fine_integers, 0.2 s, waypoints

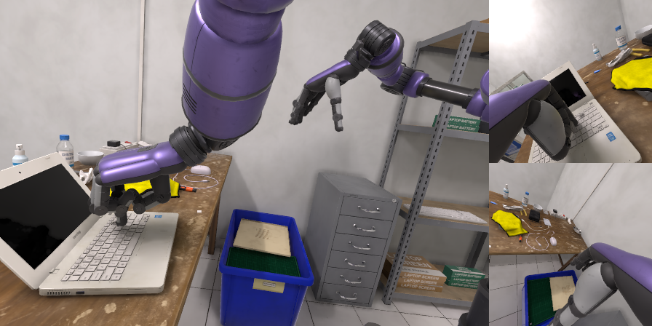R 660 67 333, 0 0 -100, 100 0 0, 168, tips 26 -18 216, 37 182 218, 7 183 219, -22 184 213, -49 181 180. L 741 751 50, 19 12 -97, -55 -81 -21, 0, tips 37 -77 141, 30 -82 217, 10 -77 130, -17 -70 116, -39 -68 104. Camera 172 932 350, 68 -70 -22, -69 -71 13
65950,6725,33267,22203,22214,-10,16800,2616,-1849,21619,3688,18234,21832,693,18310,21929,-2194,18380,21281,-4909,18072,18004,74114,75094,4978,-28293,8797,-2243,0,3665,-7666,14054,3039,-8182,21731,1048,-7652,13029,-1748,-7002,11563,-3878,-6799,10444

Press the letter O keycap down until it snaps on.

65961,6725,33247,22202,22211,-2,16800,2613,-1849,21619,3689,18233,21832,691,18310,21930,-2195,18379,21282,-4910,18071,18004,74411,75314,4330,-28261,8926,-2248,0,3666,-7676,14107,2982,-8373,21789,1051,-7652,13019,-1747,-7003,11552,-3844,-6774,10516
